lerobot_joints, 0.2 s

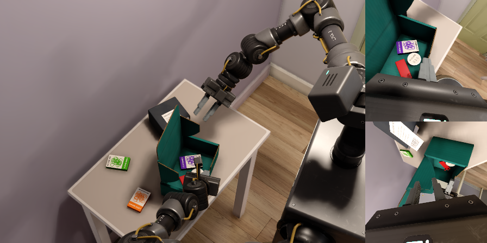R joints 74 65 -107 107 -14 13 17, 503 -258 180, 30 75 -59, -83 -9 -55, 30. L joints 68 14 -116 103 -9 -23 -107, 413 -97 92, 14 -73 -66, -98 -19 0, 0. Torso joints 784. Base. Camera 125 661 1558, 25 -51 -82, -90 -43 -1
{"right_j1.pos": 74.2, "right_j2.pos": 64.7, "right_j3.pos": -107.3, "right_j4.pos": 106.9, "right_j5.pos": -14.4, "right_j6.pos": 12.8, "right_j7.pos": 17.4, "right_grip.pos": 27, "left_j1.pos": 68.4, "left_j2.pos": 14.3, "left_j3.pos": -116.4, "left_j4.pos": 102.9, "left_j5.pos": -9.4, "left_j6.pos": -23.1, "left_j7.pos": -106.7, "left_grip.pos": 0, "t1.pos": 783.6, "forward.pos": 0.0, "left.pos": 0.0, "turn_left.pos": 0.0}

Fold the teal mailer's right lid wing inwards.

{"right_j1.pos": 78.5, "right_j2.pos": 63.5, "right_j3.pos": -104.9, "right_j4.pos": 101.0, "right_j5.pos": -21.6, "right_j6.pos": 25.1, "right_j7.pos": 26.8, "right_grip.pos": 27, "left_j1.pos": 68.2, "left_j2.pos": 13.8, "left_j3.pos": -116.8, "left_j4.pos": 102.0, "left_j5.pos": -10.2, "left_j6.pos": -23.0, "left_j7.pos": -106.4, "left_grip.pos": 0, "t1.pos": 782.9, "forward.pos": -0.1, "left.pos": 0.0, "turn_left.pos": 0.0}
